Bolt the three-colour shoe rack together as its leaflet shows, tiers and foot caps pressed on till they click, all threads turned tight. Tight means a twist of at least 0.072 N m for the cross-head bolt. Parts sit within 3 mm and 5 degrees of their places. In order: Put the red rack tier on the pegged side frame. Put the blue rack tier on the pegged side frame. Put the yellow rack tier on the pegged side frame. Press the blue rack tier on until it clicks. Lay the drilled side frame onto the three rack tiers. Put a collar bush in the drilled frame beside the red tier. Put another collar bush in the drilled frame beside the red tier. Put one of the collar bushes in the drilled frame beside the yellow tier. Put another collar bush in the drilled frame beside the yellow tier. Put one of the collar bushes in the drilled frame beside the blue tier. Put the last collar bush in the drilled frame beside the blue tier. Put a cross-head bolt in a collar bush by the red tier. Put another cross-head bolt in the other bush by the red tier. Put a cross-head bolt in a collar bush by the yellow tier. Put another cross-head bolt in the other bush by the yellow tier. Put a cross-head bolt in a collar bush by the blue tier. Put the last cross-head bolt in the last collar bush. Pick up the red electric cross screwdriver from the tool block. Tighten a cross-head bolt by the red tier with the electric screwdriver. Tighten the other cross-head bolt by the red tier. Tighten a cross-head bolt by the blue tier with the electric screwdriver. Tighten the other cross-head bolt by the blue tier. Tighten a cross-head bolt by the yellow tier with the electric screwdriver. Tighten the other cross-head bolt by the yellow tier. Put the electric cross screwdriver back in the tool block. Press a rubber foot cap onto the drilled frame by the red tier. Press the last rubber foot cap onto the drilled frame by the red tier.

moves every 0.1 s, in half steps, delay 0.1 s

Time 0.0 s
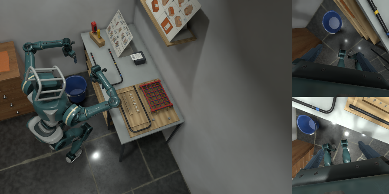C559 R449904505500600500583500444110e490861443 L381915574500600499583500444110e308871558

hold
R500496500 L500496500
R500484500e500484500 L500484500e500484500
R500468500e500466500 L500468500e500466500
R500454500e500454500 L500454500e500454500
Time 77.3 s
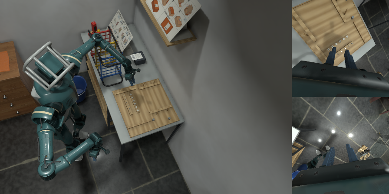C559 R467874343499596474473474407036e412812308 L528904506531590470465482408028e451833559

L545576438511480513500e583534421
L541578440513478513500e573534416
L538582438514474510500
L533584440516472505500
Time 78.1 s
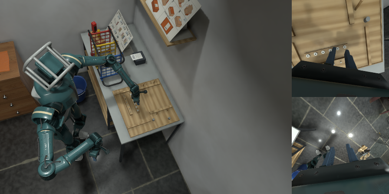C559 R467874343499596474473474407036e412812308 L542939480527596497502497400028e474852520

L506556481505490496500e504530442
L504530494
hold
L500500500
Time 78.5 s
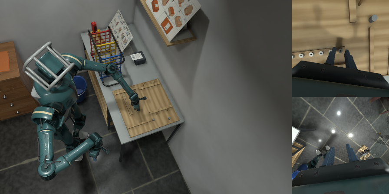C559 R467874343499596474473474407036e412812308 L543949476529596502508500400028e475856512

hold
L500502500
L499520496
L496538493
L496540495
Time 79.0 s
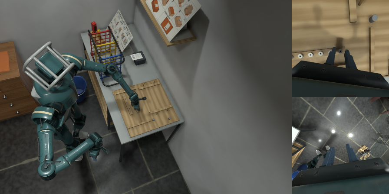C559 R467874343499596474473474407036e412812308 L543951476529596502508500400028e474857511

L499530498
L500516500
L500506500
hold
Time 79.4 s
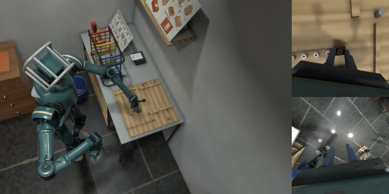C559 R467874343499596474473474407036e412812308 L542957475529596502508500400028e473861506

hold
L500500500500500500472
hold
hold
hold
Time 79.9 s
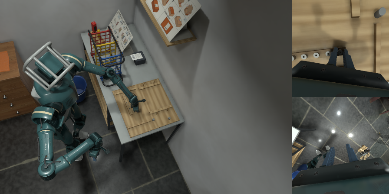C559 R467874343499596474473474407036e412812308 L542957475529596502508500400015e473861506

L500496500
L500478500
L501456502
L498442518501496502500
